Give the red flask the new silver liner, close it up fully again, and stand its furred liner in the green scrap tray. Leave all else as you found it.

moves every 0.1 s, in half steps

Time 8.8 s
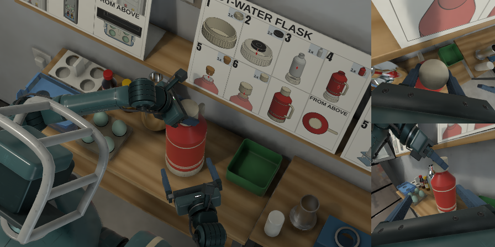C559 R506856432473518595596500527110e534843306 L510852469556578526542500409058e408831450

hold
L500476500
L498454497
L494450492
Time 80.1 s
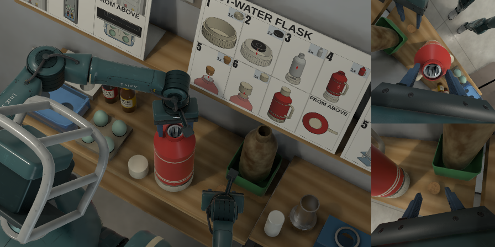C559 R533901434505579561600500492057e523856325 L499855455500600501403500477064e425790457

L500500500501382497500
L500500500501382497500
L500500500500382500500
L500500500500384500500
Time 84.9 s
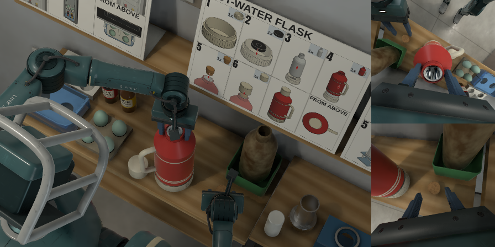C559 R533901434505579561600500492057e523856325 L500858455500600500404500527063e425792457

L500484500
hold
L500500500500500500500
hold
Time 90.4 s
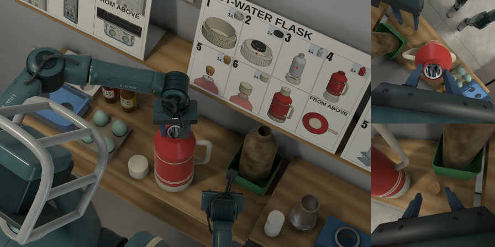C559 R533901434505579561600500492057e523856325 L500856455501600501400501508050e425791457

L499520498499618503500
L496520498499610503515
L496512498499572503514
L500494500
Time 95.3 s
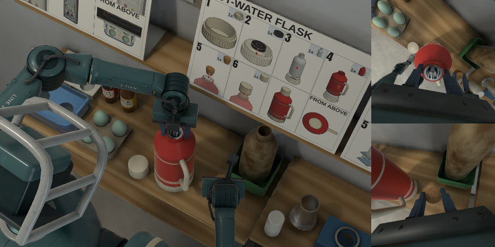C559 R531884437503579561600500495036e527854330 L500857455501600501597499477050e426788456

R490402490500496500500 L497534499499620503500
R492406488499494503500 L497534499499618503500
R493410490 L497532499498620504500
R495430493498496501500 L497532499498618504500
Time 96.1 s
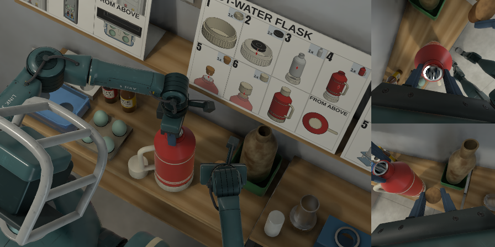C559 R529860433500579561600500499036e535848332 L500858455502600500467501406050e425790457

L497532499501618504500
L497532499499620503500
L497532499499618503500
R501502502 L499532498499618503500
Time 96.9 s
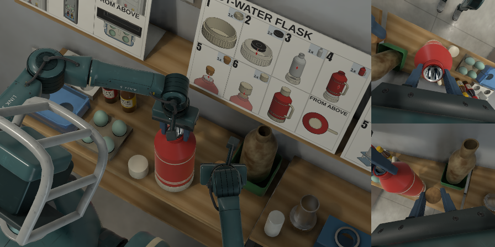C559 R529860433500579561600500499036e535848332 L500858455502600501405501533051e425791457

L496532498501612504500
L494532499498574504500
L494530502498532504500
hold
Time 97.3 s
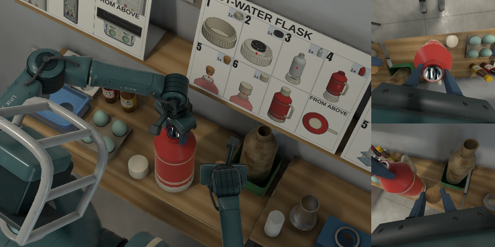C559 R529860433500579561600500499036e535848332 L500858455502600501434501575050e425791457

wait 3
R503504505
R505504507
L496530501501504504500
hold
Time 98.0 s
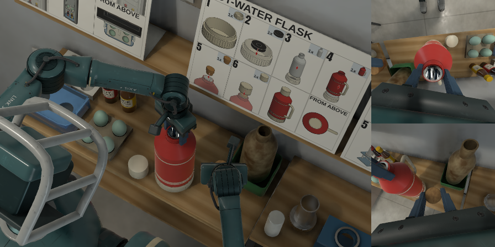C559 R529860433500579561600500499036e535848332 L500858454502600501434501575050e425791457

hold
L496512501499504503520
L496498501499504503524
L497494499
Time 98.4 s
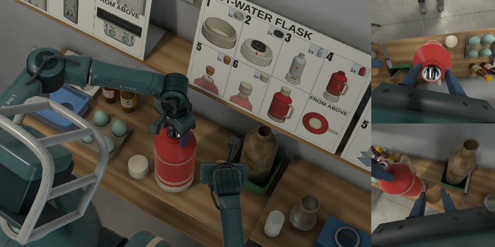C559 R529860434500579561600500499036e535849332 L499858455501600500435501576065e425791457

L502492499501502502500
hold
L500500500500492500500
L498500501500454500500
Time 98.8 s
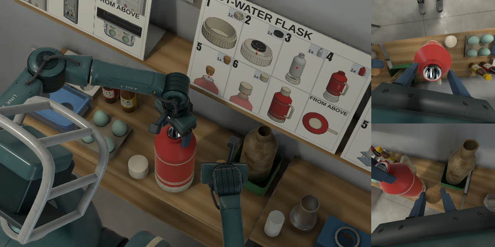C559 R529860434500579561600500499036e535848332 L500857455500600500434500575074e425791457

L498500501500412500500e500490500
L500500500500388500500
L502500499502384499500
L500502500502382499500
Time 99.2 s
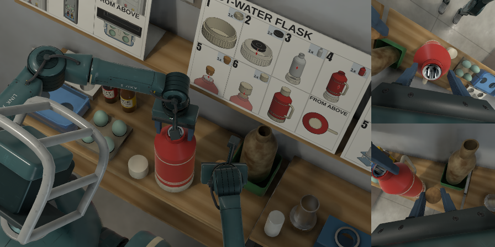C559 R529860434500579561600500499036e535849333 L499857455500600500403500524074e426789457

L500498500502392499500
L498482501499428498500
R497500502 L495466503497468499497
R478488507500494500500 L484470508496484498500
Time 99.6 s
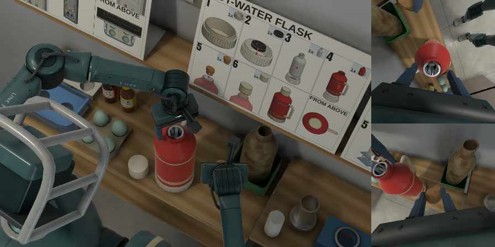C559 R529860434500579561600500499036e535849333 L499854455500600500408500461072e425787457

R457474515500486500500 L473484514492480496500
R436458524500480500500 L464498518488472493500
R423450529500476500500e492500563 L460508520487468492500
R417446530501474502500 L462518516487468492500
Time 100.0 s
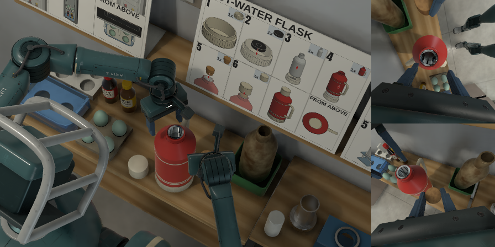C559 R517853438493579561599500512036e535848342 L493852458505600494416501445071e415787462

R420450528501474502500 L465526509487466492500
R436458524500480500500 L471534503489466491500
R455472516500486500500 L474540501490466490500
R477486509 L476542497489466488500
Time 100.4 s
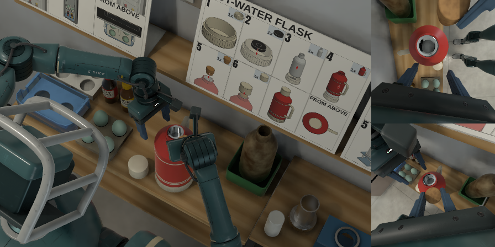C559 R504844443484579559596500526036e533846354 L486859459514598488432501426071e404792465

L476544497489464488500
R500500500 L478546496491466487500
L479548497493466486500
L479548495494466487500
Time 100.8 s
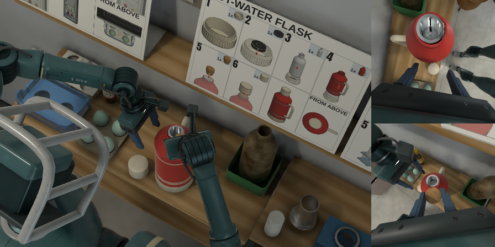C559 R503843443483579559596500527036e533846355 L482868459527595487453501412071e394798466

L479550495494466487500
L482550495494466485500e462524497
L481550496496466483500
L481548496497464485500
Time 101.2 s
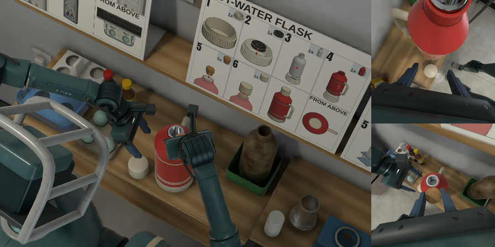C559 R503843443483579559596500527036e533846355 L478878458540591491476501403071e385804466

L479550497497464485500
L481548496499466484500
L478550496499466484500
L479548497501466484500
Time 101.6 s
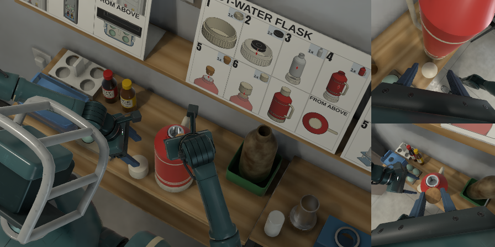C559 R503843443483579559596500527036e533846355 L473889457550586501501500400071e377812463

L480548499501466484500
L482546498501466484500
L480542499503468486500
L483534500505476489500
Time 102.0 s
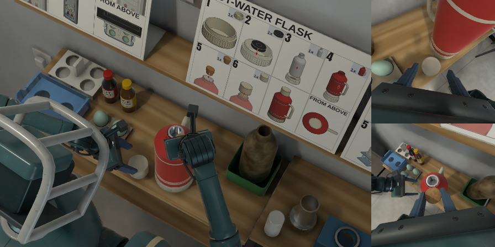C559 R503843443483579559596500527036e533846355 L469898457557581515525500403071e369824456

L489522502504484492500
L494512502502490496500
hold
hold
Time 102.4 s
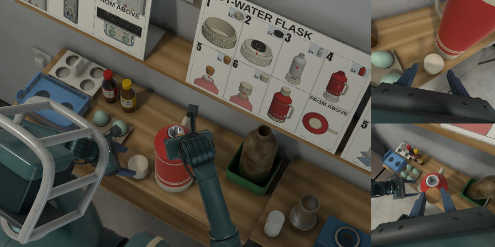C559 R503843443483579559596500527036e533846355 L468901457559578521533501406071e366829452

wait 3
R499500498
R498498497
hold
hold
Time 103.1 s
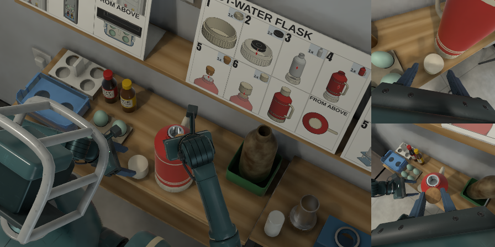C559 R502843442483579559596500527036e533846355 L468901457559578521533501406071e366829452

hold
R494502523491500497500
R488506547481500494500
R484506565476500493500e495454593
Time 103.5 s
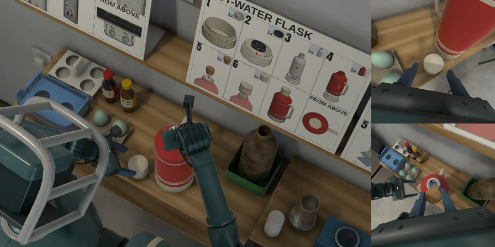C559 R501844449485584552596500527036e532844362 L468901457559578521533501406071e367829452

R484508565474500494500e505438586 Le503494505
R490512543482500495500e511448555
R494520523492500498500e506474523
R500520510497500499500
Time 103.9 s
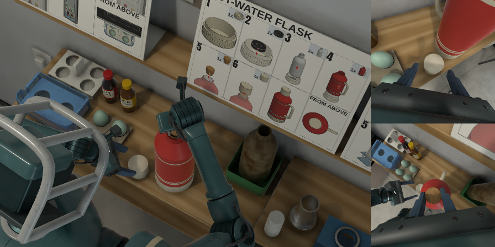C559 R499847457488590542596500527036e533834374 L468901457559578521533501406071e367828453

R499510506
R499506506503500501500
R498506504506500501500
R502510499515500504500
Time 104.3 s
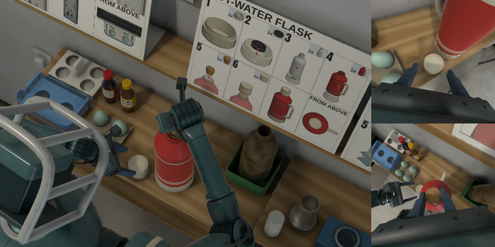C559 R498848458488589544596500528036e533835374 L468901457559578521533501406071e367828453

R501514494526500506500
R502518492527500508500
R503516493522500507530
R502510496512500504500
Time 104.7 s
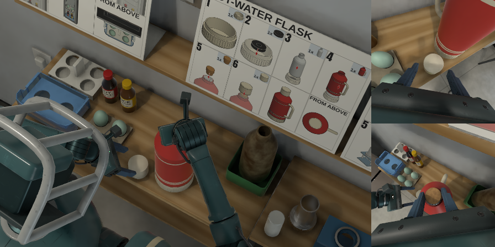C559 R499852456483580558596500527045e534841363 L468901457559578521533501406071e367828453

hold
hold
hold
hold
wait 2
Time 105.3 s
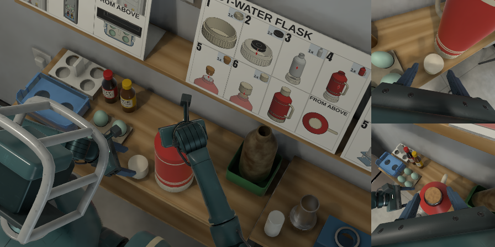C559 R499852456483579559596500527066e534842362 L468901457559578521533501406071e367828453

L503504501
L512518504
R500502500 L523536506
R501510502 L530546509
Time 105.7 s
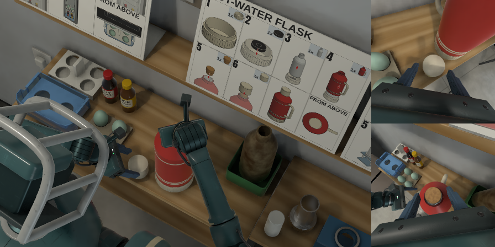C559 R499852456483579559596500527066e534842362 L471906458559578521533501406071e370831452

R501520502 L530548509497500499500
R500522500 L527542508
R500520500 L521532505
L512518504
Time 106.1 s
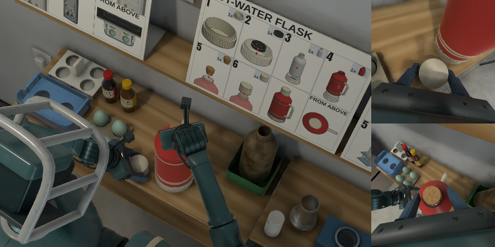C559 R499856456483579559596500527066e534843360 L476914459559579520533499406071e377835451

hold
hold
R500500500500500500472 L500500500500500500475
L500500500
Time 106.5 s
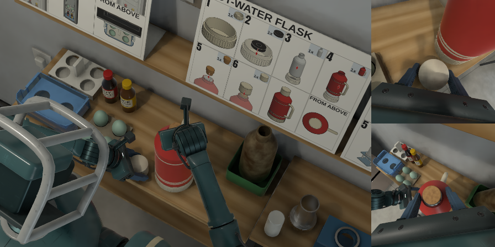C559 R499856456483579559596500527056e534843360 L476914460559578520533499406063e378836450

hold
R502502499
hold
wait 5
L500498500
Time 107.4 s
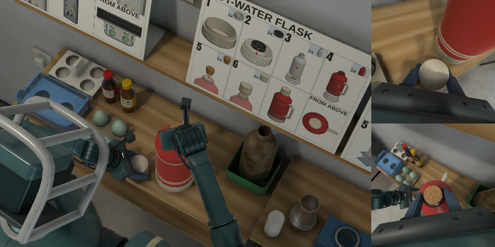C559 R499856456483579559596500527050e534843360 L476914460559578520533499406058e378836450

R500496500 L500484500
R500490500 L500470500
R500486500 L501464502e493478514
R500480500 L500466500e495480513
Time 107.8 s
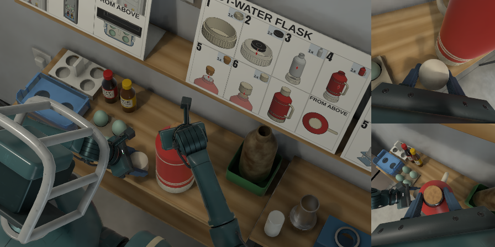C559 R499855456483580558596500527050e534843361 L476909460559578520533499406058e377833452

L499480498e496488508
hold
R500490500 L500500500
hold
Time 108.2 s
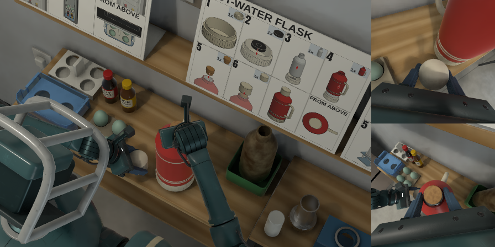C559 R499854456483579558596500527050e534842361 L476907459559579520533499406058e376832453

hold
hold
hold
R510496518
R519498535
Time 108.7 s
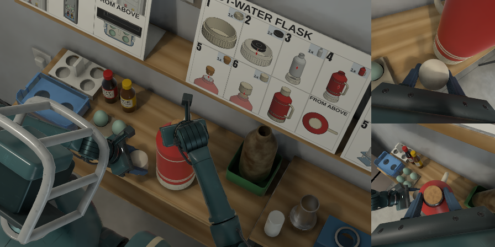C559 R500854459483579558596500528050e534842362 L476907459559578520533499406058e376832453

R525498544
R520504537 L500496500
R512508521 L504474499
R506516508500500500520 L507446500502498499500
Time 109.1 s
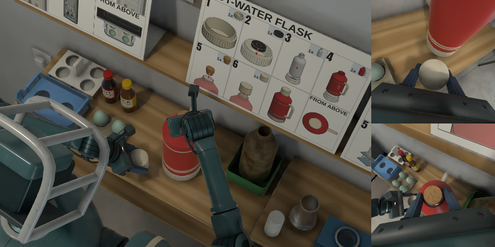C559 R504855466483579559596500528050e533840366 L477904460559578520533499406058e376831453

R502512499 L512420499
L515406497500496500500e501460523
L517398500500494500500e506454527
R501500497 L518396498
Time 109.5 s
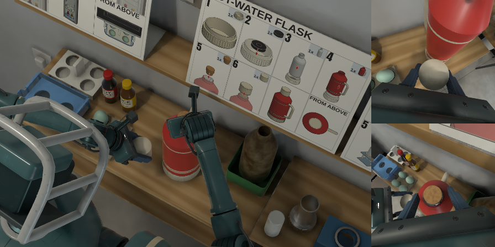C559 R504856465483579559596500528070e533840366 L480884459558578522536500407058e376824458

R504480488 L519394496498496501500
R511456473 L519396496498496501500
R524444454e525490476 L523396494500496500500
R540446441 L524398493500496500500
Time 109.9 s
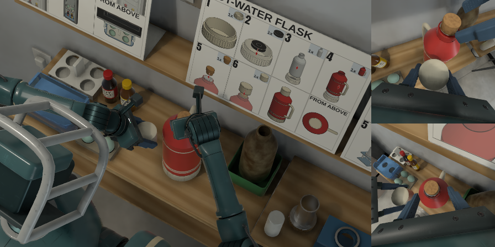C559 R507848459483579559596500527070e536839364 L484863458558578524539500408058e378815462

R554458434 L527402494500496500500e531456517
R562468431500500500500 L527404494500494500500e537454516
R554480441 L524424493e532462512
R539488459 L517448493
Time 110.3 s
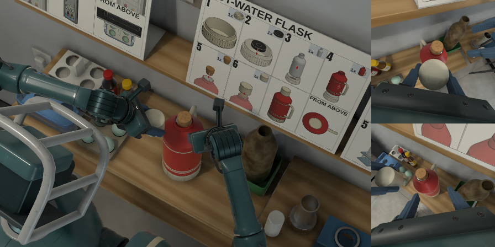C559 R519842446483579559596500527070e544836352 L489845456557578525541500409058e385807465

R521494478 L509472499
hold
hold
hold
L518500509503500493500
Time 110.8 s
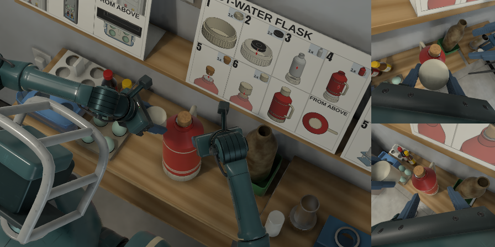C559 R520841444483579559596500528070e546835349 L489843456557578525541499409058e387805465

L538500517507500486500
L560500527510500479500
L569500530512498475500
L562502528510500476500
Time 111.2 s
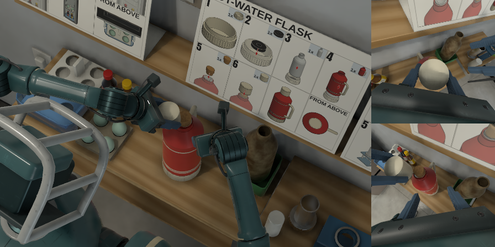C559 R520841444483579559596500528070e546835349 L500843461566569530542500409058e391809464

L548508521509500482500
L529516514507500488500
L513524505
L501528502
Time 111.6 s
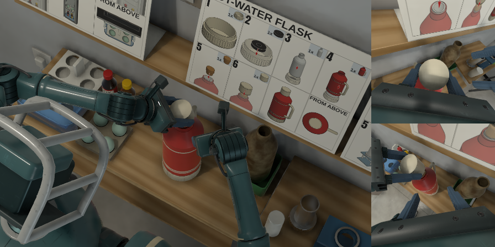C559 R520841444483579559596500528070e546835349 L507846465572561533541500409058e394814462

L497526499
L497518499
L500514500e500500500
L501510502
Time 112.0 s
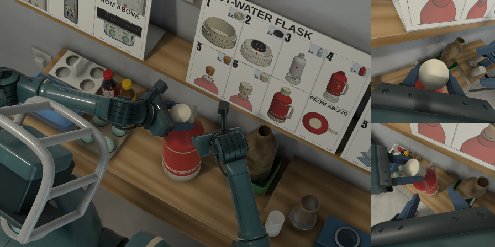C559 R520841444483579559596500528070e546835349 L507850465572561533542500409058e394816462

L504506502
L506506501498500501500
L507508503496500505500
L507512503492500517500
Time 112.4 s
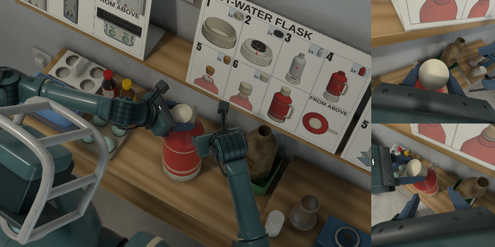C559 R520841444483579559596500528070e546835349 L508851465571562532542500409058e395816462

L507512503488500525500
L504508502488500528500
L500510500488500525500
L497514499494500516500
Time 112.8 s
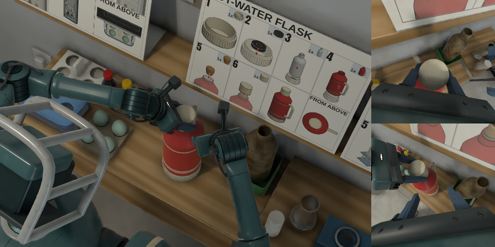C559 R520841444483579559596500527070e546835349 L508853465560575527542499409058e402810462

L497518499
L499520498
L500524500
L498516501
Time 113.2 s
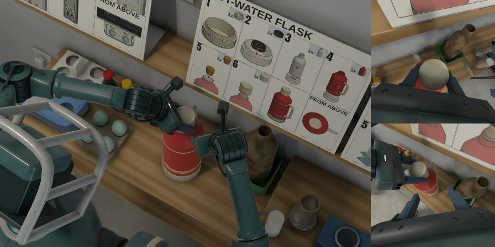C559 R520841444483579559596500528070e546835349 L508855465557578526541500409058e403810462

L498508501
L500506500
hold
hold
L500500500
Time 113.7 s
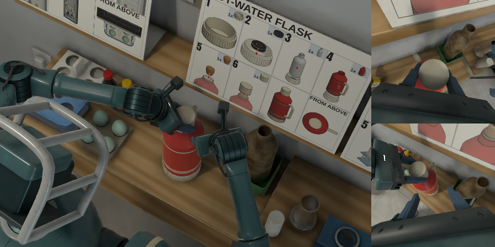C559 R520841444483579559596500528070e546835349 L508855465557578526542500409058e403810462

L500496500
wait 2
L500500500
L500502500500500500532
hold
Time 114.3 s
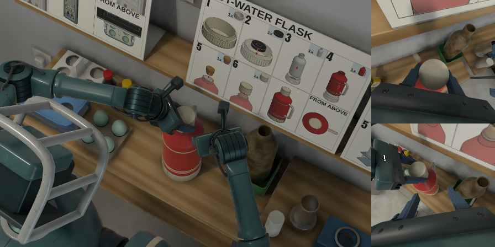C559 R520841444483579559596500528070e546835349 L508855465557578525542499409058e403810462

hold
hold
hold
hold
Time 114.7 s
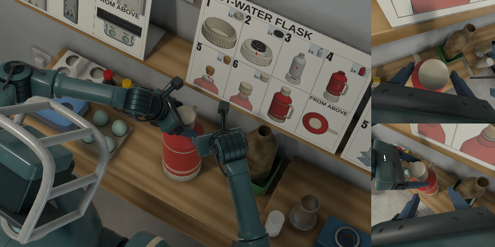C559 R520841444483579559596500528070e546835349 L508855465557578526542499409090e403811462

L497498499
L487482495
L469462490
L444450490e451470517
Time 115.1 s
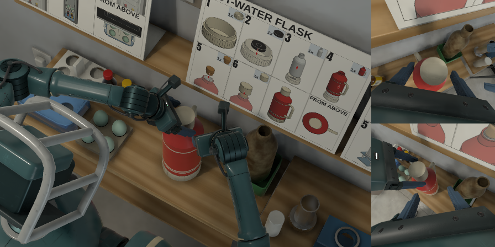C559 R520841444483579559596500528070e546835349 L505851464557578526542500409090e400809463

L423452494
L411458500
L413466504
L427476504
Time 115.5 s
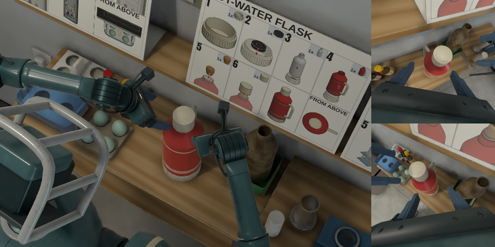C559 R520841444483579559596500528070e546836349 L488842463557578526542500409090e384804466

L446484503
L472492502
hold
L500500500
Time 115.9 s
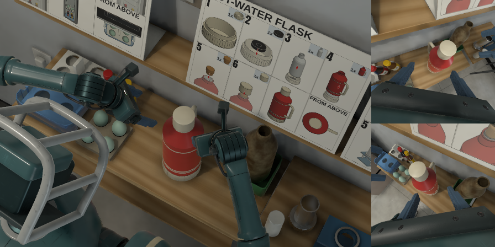C559 R520841444483579559596500528070e546836349 L481840464557578526541500409090e377802465

hold
hold
hold
hold
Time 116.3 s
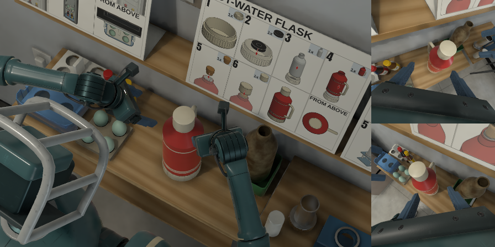C559 R520841444483579559596500528070e546836349 L481840464557578526541500409090e377802465

hold
hold
hold
hold
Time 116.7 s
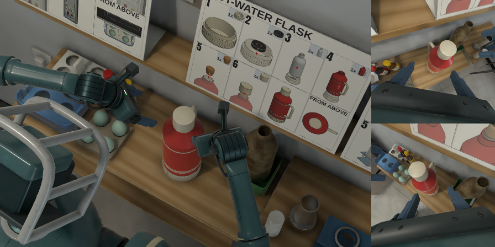C559 R520841444483579559596500528070e546836349 L481840464557578526542500409090e377802465

done
